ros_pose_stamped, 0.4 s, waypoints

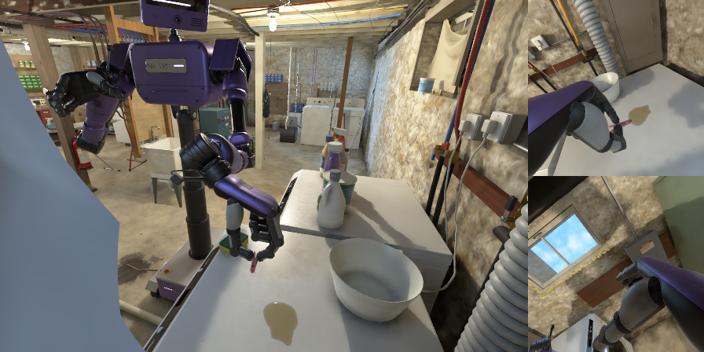R 608 14 1507, 44 82 -36, 88 -48 -3, 168, tips 26 -19 216, 37 182 218, 7 183 219, -22 184 213, -49 181 180. L 817 777 1122, 23 15 -96, 19 -98 -11, 0, tips 30 -63 196, 31 -96 199, 11 -77 118, -18 -72 105, -38 -70 95. Camera 1301 957 1585, -88 -29 -38, -32 95 1
right_pose: {position: {x: 0.6082, y: 0.0139, z: 1.5071}, orientation: {x: -0.715, y: -0.412, z: -0.478, w: 0.299}}
right_gripper: {position: 0.1680}
right_thumb: {thumb_x: 0.0262, thumb_y: -0.0186, thumb_z: 0.2162}
right_index: {index_x: 0.0369, index_y: 0.1824, index_z: 0.2183}
right_middle: {middle_x: 0.0070, middle_y: 0.1831, middle_z: 0.2193}
right_ring: {ring_x: -0.0219, ring_y: 0.1838, ring_z: 0.2128}
right_little: {little_x: -0.0491, little_y: 0.1808, little_z: 0.1800}
left_pose: {position: {x: 0.8175, y: 0.7767, z: 1.1222}, orientation: {x: -0.987, y: -0.086, z: -0.123, w: 0.065}}
left_gripper: {position: 0.0000}
left_thumb: {thumb_x: 0.0298, thumb_y: -0.0629, thumb_z: 0.1960}
left_index: {index_x: 0.0313, index_y: -0.0959, index_z: 0.1986}
left_middle: {middle_x: 0.0114, middle_y: -0.0768, middle_z: 0.1179}
left_ring: {ring_x: -0.0175, ring_y: -0.0721, ring_z: 0.1050}
left_little: {little_x: -0.0376, little_y: -0.0703, little_z: 0.0950}

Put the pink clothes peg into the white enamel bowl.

right_pose: {position: {x: 0.6079, y: 0.0138, z: 1.5072}, orientation: {x: -0.715, y: -0.412, z: -0.478, w: 0.299}}
right_thumb: {thumb_x: 0.0261, thumb_y: -0.0185, thumb_z: 0.2162}
right_index: {index_x: 0.0369, index_y: 0.1823, index_z: 0.2183}
right_ring: {ring_x: -0.0220, ring_y: 0.1838, ring_z: 0.2128}
right_little: {little_x: -0.0491, little_y: 0.1807, little_z: 0.1800}
left_pose: {position: {x: 0.7979, y: 0.8726, z: 1.1516}, orientation: {x: -0.987, y: -0.072, z: -0.116, w: 0.089}}
left_gripper: {position: 0.0005}
left_thumb: {thumb_x: 0.0308, thumb_y: -0.0679, thumb_z: 0.1940}
left_index: {index_x: 0.0323, index_y: -0.0909, index_z: 0.1966}
left_middle: {middle_x: 0.0114, middle_y: -0.0778, middle_z: 0.1149}
left_ring: {ring_x: -0.0175, ring_y: -0.0732, ring_z: 0.1019}
left_little: {little_x: -0.0366, little_y: -0.0713, little_z: 0.0930}
